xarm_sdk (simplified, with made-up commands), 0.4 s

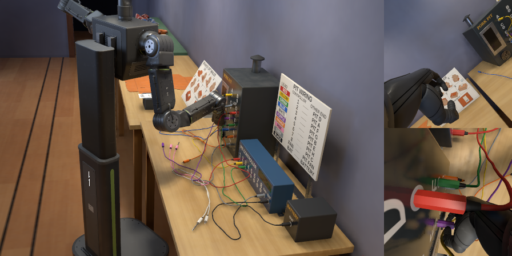R 466 -258 164, 87 39 -31, -29 -10 -95, 1, tips 10 28 90, 16 46 91, 5 38 53, -9 36 46, -19 35 42. L 398 300 354, 29 -17 -94, -81 47 -34, 13, tips 14 -22 90, 14 -58 92, 5 -37 62, -8 -34 55, -18 -33 50. Base. Camera -1005 -1518 994, 64 65 -42, 73 -68 5
right.set_servo_cartesian([466.4, -258.2, 163.7, -107.8, 1.8, -66.2])
right.set_gripper_position(14)
right.move_thumb(10.5, 28.2, 90.2)
right.move_index(15.6, 46.3, 91.2)
right.move_middle(5.5, 37.9, 52.9)
right.move_ring(-8.6, 36.2, 46.4)
right.move_little(-18.7, 34.9, 42.2)
left.set_servo_cartesian([398.4, 299.8, 353.5, -160.2, -0.1, -120.1])
left.set_gripper_position(138)
left.move_thumb(14.3, -21.5, 90.5)
left.move_index(14.3, -57.6, 91.6)
left.move_middle(5.4, -36.7, 62.2)
left.move_ring(-8.0, -34.0, 55.1)
left.move_little(-17.8, -32.9, 50.3)
base.move(0.0, 0.0, 0.0)

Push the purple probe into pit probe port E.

right.set_servo_cartesian([472.9, -261.7, 163.8, -109.0, 0.4, -66.2])
right.set_gripper_position(0)
right.move_thumb(16.8, 45.8, 80.7)
right.move_index(19.4, 30.1, 80.5)
right.move_middle(5.5, 37.9, 52.5)
right.move_ring(-8.7, 36.3, 46.4)
right.move_little(-18.2, 34.9, 42.7)
left.set_servo_cartesian([399.5, 299.4, 353.2, -160.3, -0.1, -120.1])
left.set_gripper_position(141)
left.move_thumb(14.4, -21.4, 90.5)
left.move_index(14.3, -57.9, 91.6)
left.move_middle(5.4, -36.4, 62.0)
left.move_ring(-8.0, -33.9, 54.8)
left.move_little(-17.7, -33.0, 50.3)
base.move(0.1, -0.2, 0.0)
